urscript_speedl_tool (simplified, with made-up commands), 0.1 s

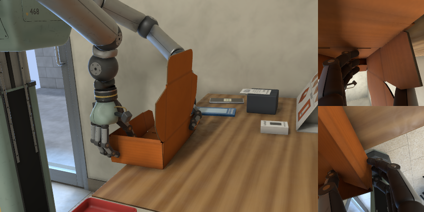R -148 341 757, 0 100 0, -67 0 -74, 80, tips 0 -89 137, 23 -1 143, 0 8 146, -23 -10 131. L 57 336 910, -11 55 -83, 97 -12 -21, 49, tips 0 32 145, 23 -36 146, 0 -36 146, -23 -36 146. Base. Camera 1135, -1 28 96, 100 5 0

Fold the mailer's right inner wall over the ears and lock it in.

right: speedl(in_tool([0.007, -0.003, -0.001, 0.25, -0.09, 0.00]), a=5)
right: rq_move(74)
right: set_thumb([0.000, 0.000, 0.000])
right: set_index([0.000, 0.000, 0.000])
right: set_middle([0.000, 0.000, 0.000])
right: set_ring([0.000, 0.000, 0.000])
left: speedl(in_tool([0.000, 0.000, 0.000, 0.00, 0.00, 0.00]), a=5)
left: rq_move(163)
left: set_thumb([0.000, 0.000, 0.000])
left: set_index([0.000, 0.000, 0.000])
left: set_middle([0.000, 0.000, 0.000])
left: set_ring([0.000, 0.000, 0.000])
set_base([0.000, 0.000, 0.00])
